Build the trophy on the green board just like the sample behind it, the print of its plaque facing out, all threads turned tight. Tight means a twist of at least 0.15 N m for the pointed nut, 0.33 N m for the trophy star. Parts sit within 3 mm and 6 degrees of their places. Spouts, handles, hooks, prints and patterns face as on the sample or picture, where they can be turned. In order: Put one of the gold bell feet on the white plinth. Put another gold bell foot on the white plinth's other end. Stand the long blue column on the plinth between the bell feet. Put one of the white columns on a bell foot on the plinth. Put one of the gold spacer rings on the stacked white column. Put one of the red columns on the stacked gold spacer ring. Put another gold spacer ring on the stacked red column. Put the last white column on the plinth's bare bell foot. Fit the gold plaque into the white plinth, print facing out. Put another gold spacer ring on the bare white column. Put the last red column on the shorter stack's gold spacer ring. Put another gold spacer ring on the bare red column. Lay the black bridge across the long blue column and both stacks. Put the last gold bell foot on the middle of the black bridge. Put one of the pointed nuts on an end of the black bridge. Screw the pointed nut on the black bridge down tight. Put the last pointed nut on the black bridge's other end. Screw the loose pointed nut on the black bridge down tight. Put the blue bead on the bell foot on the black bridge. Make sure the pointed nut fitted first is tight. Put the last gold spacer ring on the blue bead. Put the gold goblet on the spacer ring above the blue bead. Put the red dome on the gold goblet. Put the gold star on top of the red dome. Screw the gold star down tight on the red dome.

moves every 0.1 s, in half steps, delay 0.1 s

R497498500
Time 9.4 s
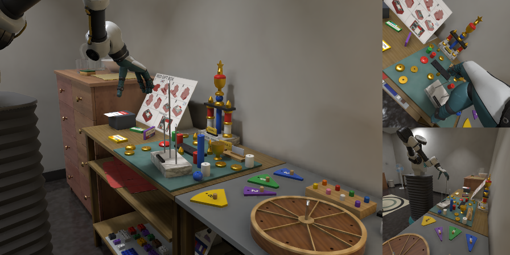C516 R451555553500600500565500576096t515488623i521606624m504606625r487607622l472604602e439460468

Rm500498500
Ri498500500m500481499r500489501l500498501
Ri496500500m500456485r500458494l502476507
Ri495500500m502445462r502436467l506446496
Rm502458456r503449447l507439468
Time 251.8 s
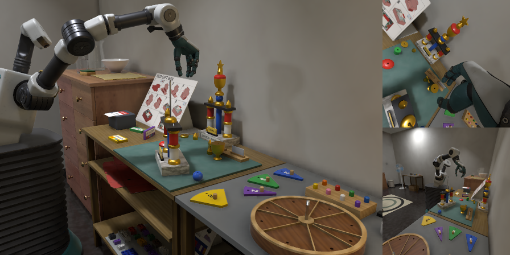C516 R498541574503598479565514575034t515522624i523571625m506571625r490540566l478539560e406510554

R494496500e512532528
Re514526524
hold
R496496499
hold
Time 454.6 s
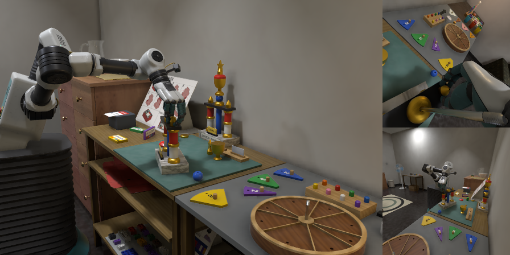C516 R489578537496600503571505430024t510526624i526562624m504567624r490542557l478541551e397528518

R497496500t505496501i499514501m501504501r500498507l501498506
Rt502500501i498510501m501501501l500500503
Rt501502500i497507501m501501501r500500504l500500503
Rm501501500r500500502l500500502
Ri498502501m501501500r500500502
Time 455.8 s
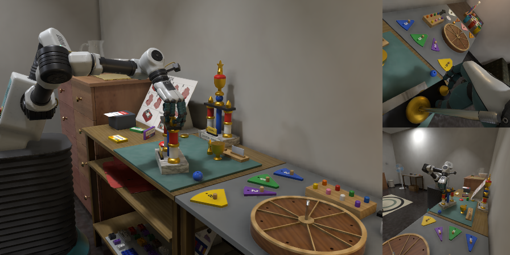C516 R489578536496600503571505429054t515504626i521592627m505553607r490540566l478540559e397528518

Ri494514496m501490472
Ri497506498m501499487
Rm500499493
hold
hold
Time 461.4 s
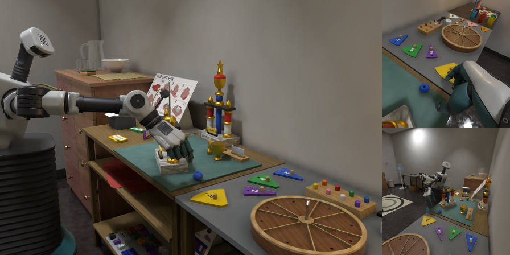C516 R497600507524590535576505435034t515513624i515581626m506543574r490540567l479539560e385556507

hold
hold
hold
hold
hold
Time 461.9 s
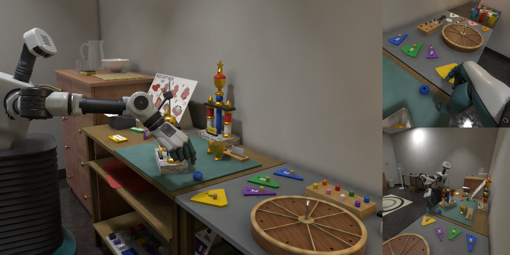C516 R499601507524590535576505435034t515513624i515581626m506543574r490540567l479539560e385556507

hold
hold
hold
R505508513504502493500
R516524526511506485500
R528540537516508477500
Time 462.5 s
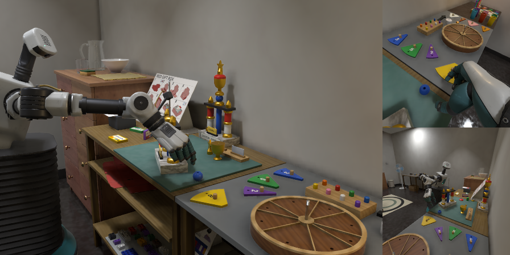C516 R500602508527589536575504434034t515513624i515581626m506543574r490540567l479539560e385557507

R531544540519510474500
R527540539518508475500
R519530532513506480500
R508516521
R500504508
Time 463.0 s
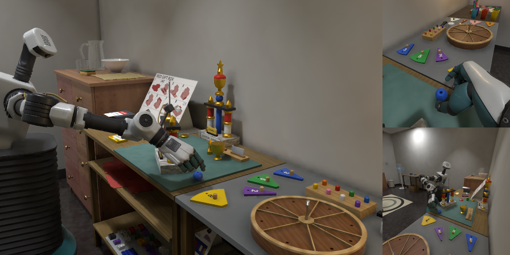C516 R508612517544578545571500430034t515513624i515581626m506543574r490540567l479539560e387562507

R496496502501500499500
R494494500
hold
R494494500
R496506499t500506500i500495500
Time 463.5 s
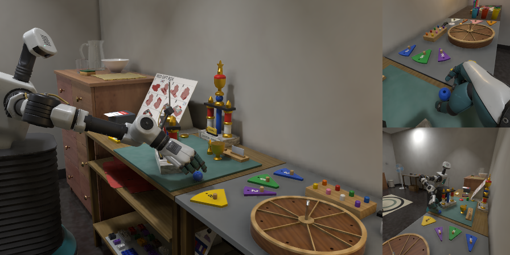C516 R509612517545577546571500430034t515513624i515581626m506543574r490540567l479539560e388562507

R500526497
R501538499i500495500
R499534501t500504500i500495500
R496520502t500504500i500495500
Ri500495500m500500501
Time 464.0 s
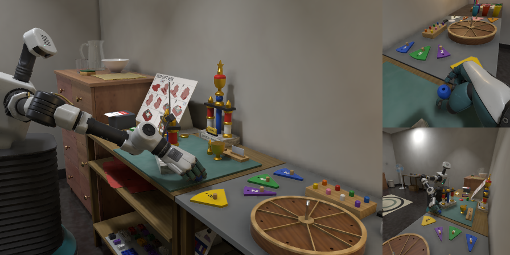C516 R510620517545577546571500430024t516519624i515574626m506543574r490540567l479539560e390561510

R494496500t499504500i499495500
Rt499504500i499495500
Rt500504500i500494500
R494496500t500501500i500497500
Rt500507498i501492498m500501499r500500498l500500499
R494490500t501513497i502487496m500500497r500500497l501500497
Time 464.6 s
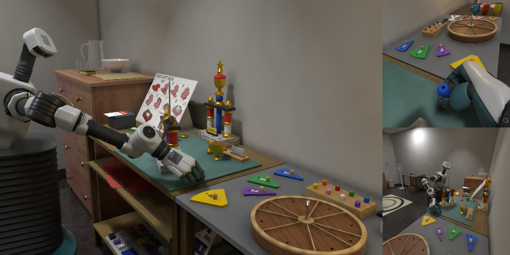C516 R510620517545577546571500430018t515523625i515569626m506543574r490540567l479539560e390561510

R493464502t501517496i502484495
R492432503501502499500m500500497r500500497l501501497
R488404508m500500497r500500497l501500497
R483390509500504500500m500500497r500500497
R481384515m500500497r500500497l500500498
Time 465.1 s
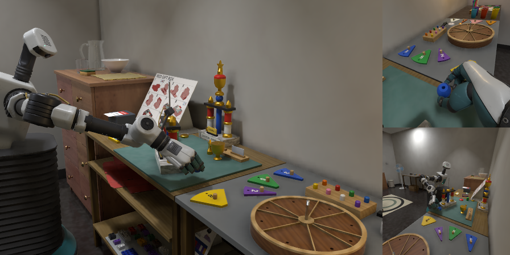C516 R509607518546576546570500429016t515524624i515567625m506543570r490540562l479540556e386561506

R477384519500504500500
R475384523500504500500m500500497r500501497l500500498
R474386528500506500500
R473386532500506500500m500500497r500501498l500501498
R472388536500506500500
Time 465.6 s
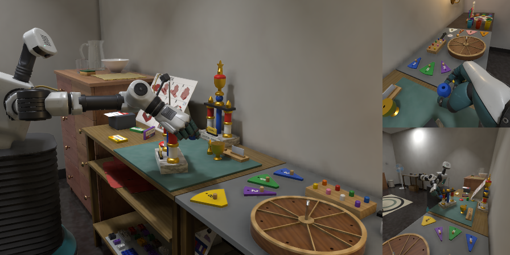C516 R504580523548576543567500426016t515524624i515567625m506543566r490541558l479540553e382552506

R470390541500504500500m500501498r499501498
R469392545500504500500
R465396549500506500500m500501499l500501499
R464398554500506500500r500502499
R461402557500506500500
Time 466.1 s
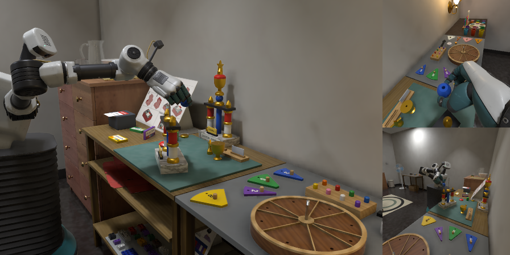C516 R497555533550576541563500423017t515524624i515567625m506544563r490542556l478541551e377531513

R458404559500506500500
R455420562500506500500
R453440562500506500500
R452470557500506500500
R456492547500504500500
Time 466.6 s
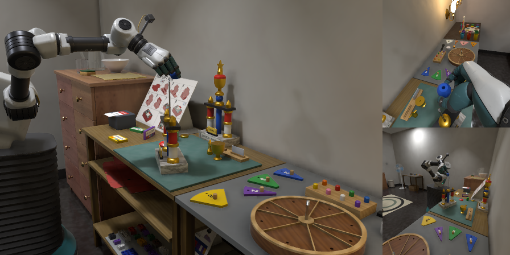C516 R488536548552577538559500419017t515524624i515567625m506545563r490543556l478542551e369514524

R471504528
R488500510500500500500
hold
hold
hold
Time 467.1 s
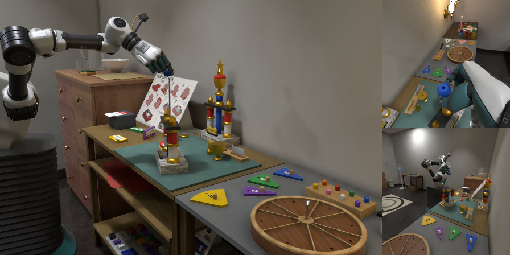C516 R483537552552577537558500418017t515524624i515567625m506545563r490543556l478542551e367514523

hold
hold
R499496501
hold
R499496501
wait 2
R499504501501500501500
R501514501501502501500
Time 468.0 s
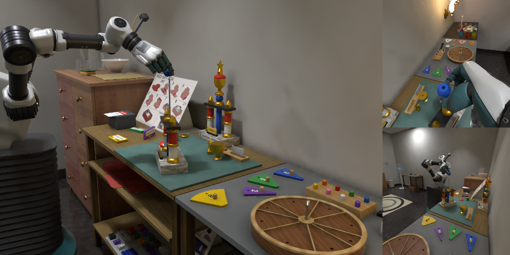C516 R484537552552577537558500419017t515524624i515567625m506545563r490543556l478542551e368514524

R501526501
R499532501
R497552500
R497570500
R499588501
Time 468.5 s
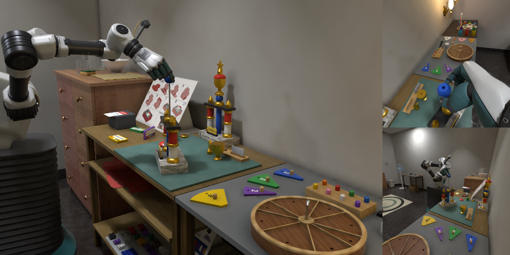C516 R484546552552577537557501418017t515524624i515567625m506545563r490543556l478542551e371522517

R499590501
R497588503
R496584502
R496566502
R497544500
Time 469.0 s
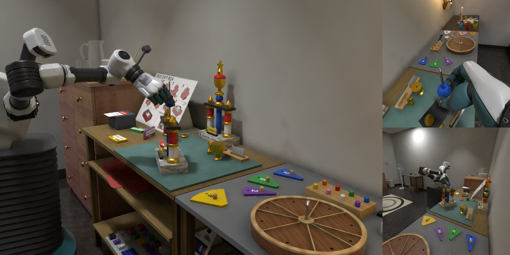C516 R484569553552577537557501418017t515524624i515567625m506545563r490543556l478542551e379545507

R496518502
R496504502
hold
hold
R497498500t501513497i502489498
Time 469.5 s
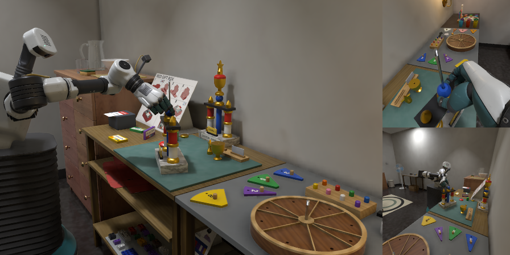C516 R484573553552577537557501418017t515524624i515567625m506545563r490543556l478542551e379548506

Rt500504499i500496499
R497496500t500499500i500501500
R496490499t500496500i500503500
R486484492497500506500t500495500i500505500
R471478484493498510500t500493500i500508500m500499505r500498504l500498504
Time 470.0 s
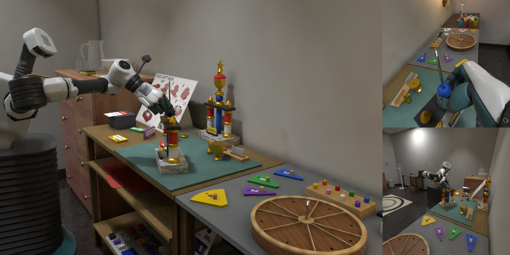C516 R483572552551578537557501418022t515520624i515571625m506545563r490543556l478542551e379548506

R454468476488498516500t500496500i500506500m500500506r500499503l500499503
R443466474485498522500m500500506r500498507l501498506
R437462482481498526500m500500506r500499504
R435466491480496528500m500499505r500500504l500500503
R432468497480496528500r500500502l500500502
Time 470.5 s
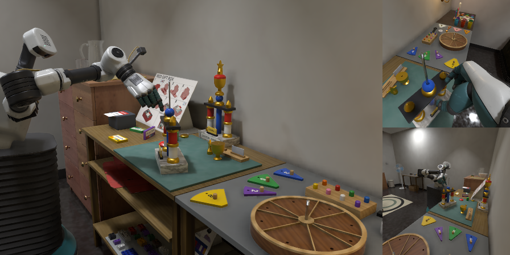C516 R470566547536589527559501419029t515516624i515577625m506544572r490541563l479539557e373540506

R432476497481496526500m500500502r500500502
R438482496482496525500
R449488496485498519500r500500502l501500501
R467492497492498512500r500499501
Rr500499501
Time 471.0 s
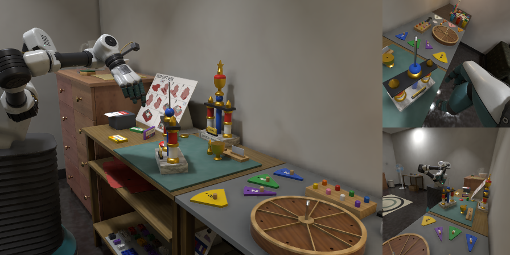C516 R457563545519597515560501420029t515516624i515577625m506544574r490541566l479539559e367530509

hold
hold
hold
B502504504
B508514517
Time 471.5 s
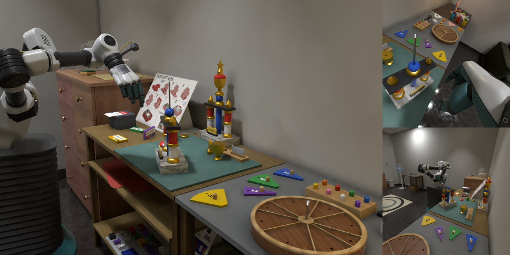C516 R456563546518597516561502421029t515516624i515577625m506544574r490540566l479539559e367530509

B516528533
B522539545
B524542547
B521536541
B514524527
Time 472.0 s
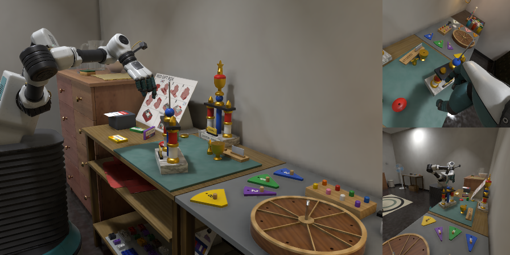C516 R463563593516597517572501430029t515516624i515577625m506544574r490540566l479539559e379529542

hold
hold
hold
hold
hold
